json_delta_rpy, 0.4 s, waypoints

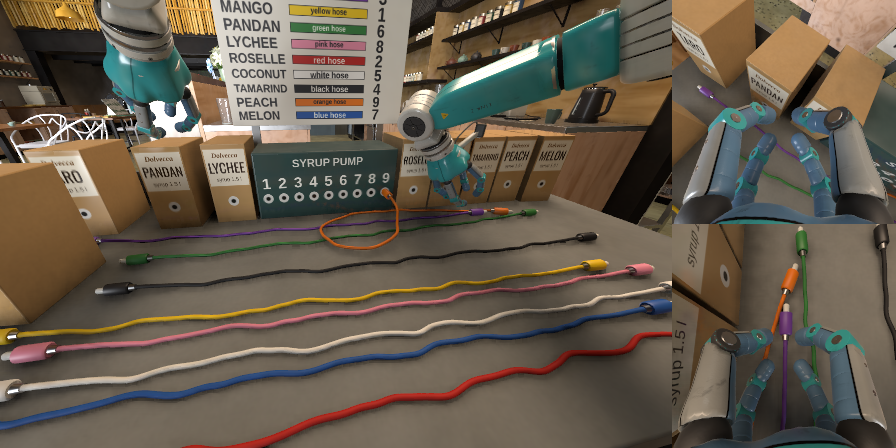R 546 -485 56, -11 -63 -77, -60 66 -46, 32, tips 0 -23 123, 23 0 123, 0 23 123, -23 0 123. L 629 75 220, 73 17 -66, 67 -38 64, 25, tips 0 19 123, 19 0 123, 0 -19 123, -20 0 124. Base. Head -20 27. Camera 163 -31 248, 83 -31 -46, -35 -94 0

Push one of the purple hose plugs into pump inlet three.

{"right": {"position": {"x": -10.8, "y": -19.4, "z": -27.2}, "rotation": {"roll": 0.0, "pitch": 0.1, "yaw": -1.6}, "thumb": {"thumb_x": 0.0, "thumb_y": -0.1, "thumb_z": -0.5}, "index": {"index_x": 0.3, "index_y": 0.0, "index_z": 0.1}, "middle": {"middle_x": 0.0, "middle_y": 0.3, "middle_z": 0.1}, "ring": {"ring_x": -0.3, "ring_y": 0.0, "ring_z": 0.1}}, "left": {"position": {"x": -0.8, "y": -0.1, "z": -0.4}, "rotation": {"roll": 0.0, "pitch": -0.1, "yaw": -0.2}, "thumb": {"thumb_x": 0.0, "thumb_y": -0.4, "thumb_z": 0.1}, "index": {"index_x": 0.0, "index_y": 0.0, "index_z": 0.1}, "middle": {"middle_x": 0.0, "middle_y": -0.2, "middle_z": 0.3}, "ring": {"ring_x": 0.1, "ring_y": 0.0, "ring_z": 0.0}}}
